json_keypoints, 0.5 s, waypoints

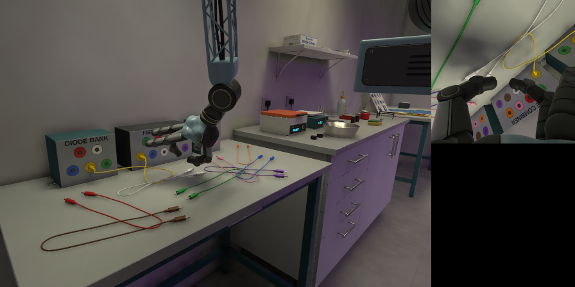R 693 126 72, 60 3 -80, 62 61 49, 22, tips 0 -24 158, 30 122 159, 0 22 160, -30 125 157. Camera 67 702 330, 62 -74 -24, -76 -65 2
{"arm": {"points": [619.9, 122.3, 167.9, 679.3, 112.8, 61.9, 705.7, 138.5, 82.9], "thumb": [0.0, -23.8, 157.6], "index": [30.3, 122.3, 159.1], "middle": [0.0, 21.8, 159.9], "ring": [-30.3, 125.0, 156.7]}}

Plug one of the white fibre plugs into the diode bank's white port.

{"arm": {"points": [660.7, 148.6, 163.7, 678.5, 101.8, 52.7, 717.8, 114.3, 61.8], "thumb": [0.0, -23.7, 157.7], "index": [30.3, 125.1, 156.5], "middle": [0.0, 21.9, 159.8], "ring": [-30.3, 125.1, 156.9]}}
